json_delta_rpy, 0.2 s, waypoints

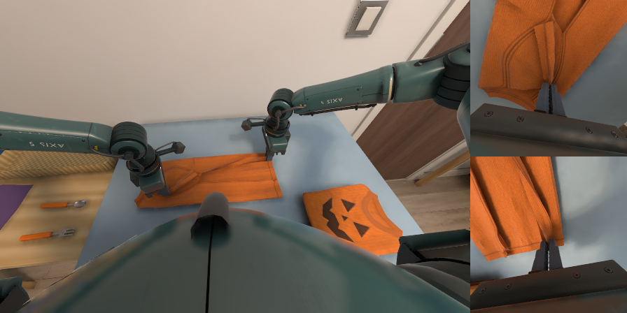R 457 -160 26, 0 0 -100, 100 1 0, 4. L 357 176 31, -1 -1 -100, -95 -32 1, 3. Base. Head -6 52. Camera 104 -8 487, 62 -6 -78, -10 -99 0

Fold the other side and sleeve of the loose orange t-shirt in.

{"right": {"position": {"x": -2.0, "y": 0.2, "z": 0.0}, "rotation": {"roll": -0.5, "pitch": 0.1, "yaw": 0.5}, "grip": 0.30}, "left": {"position": {"x": -2.2, "y": -1.8, "z": 0.0}, "rotation": {"roll": -0.1, "pitch": 0.1, "yaw": 0.8}, "grip": 0.29}, "base": {"forward": 0.1, "left": 0.0, "turn_left": 0.0}, "head": {"pan": -0.3, "tilt": -0.3}}
